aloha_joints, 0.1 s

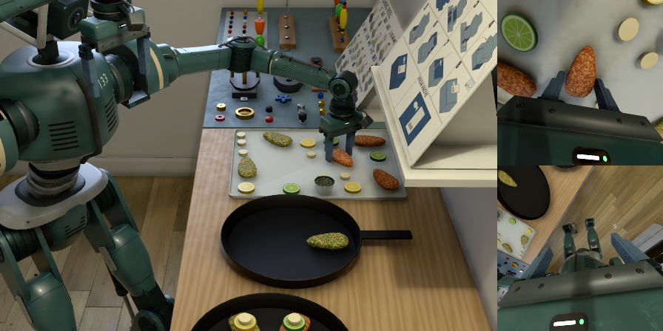R joints 158 15 -117 76 -27 105 -126, 346 -67 475, 0 0 -100, 0 -100 0, 110. L joints 38 79 -42 70 84 -84 -33, 394 614 18, 1 -1 -100, -34 -94 1, 56. Torso joints 393. Base. Camera 1280 -796 1014, -55 64 -53, 76 65 -1
[0.669, 1.379, -0.736, 1.219, 1.459, -1.460, -0.571, 0.51, 2.766, 0.259, -2.037, 1.332, -0.467, 1.834, -2.205, 1.00, 0.393, 0.000, 0.000, 0.000]

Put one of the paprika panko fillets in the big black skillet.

[0.669, 1.378, -0.736, 1.219, 1.458, -1.460, -0.574, 0.48, 2.766, 0.259, -2.037, 1.332, -0.467, 1.834, -2.205, 1.00, 0.393, 0.000, 0.000, 0.000]
